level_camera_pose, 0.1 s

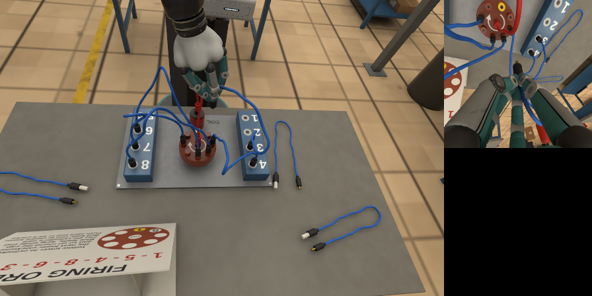R 21 407 415, 30 95 -8, 85 -30 -43, 6, tips 0 -7 147, 8 -1 151, 8 10 149, -9 10 149, -9 -1 150. Base. Camera 1537, 10 84 54, 99 -12 0
R505602354530595492585470457006t500500500i500500500m500500500r500500500l500500500 B500500500

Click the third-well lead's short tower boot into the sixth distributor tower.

R497602353530595492585470457000t500507496i486503493m491489493r509489492l514503493
